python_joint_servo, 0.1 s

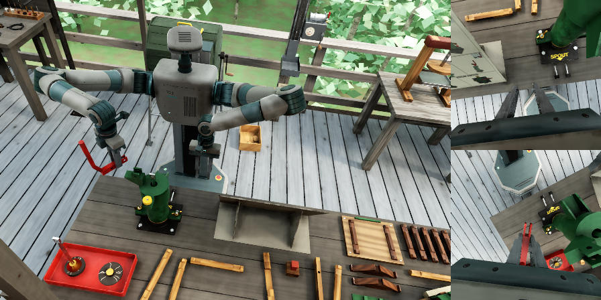R joints 119 34 -100 101 -64 93 -80, 568 -161 273, -1 0 -100, 57 82 0, 18. L joints 131 38 -123 136 -83 64 -91, 470 174 158, 20 0 -98, 0 -100 0, 40. Torso joints 610. Base. Camera 1307 310 1206, -69 -4 -72, -14 99 8
right.servo_j([2.085, 0.595, -1.739, 1.755, -1.123, 1.621, -1.398])
right.gripper.move(0.018)
left.servo_j([2.287, 0.658, -2.147, 2.365, -1.449, 1.122, -1.580])
left.gripper.move(0.040)
torso.move(0.610)
base.move(0.000, 0.000, 0.000)

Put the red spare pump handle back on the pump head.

right.servo_j([2.158, 0.478, -1.750, 1.602, -1.059, 1.654, -1.172])
right.gripper.move(0.000)
left.servo_j([2.288, 0.659, -2.146, 2.366, -1.448, 1.122, -1.580])
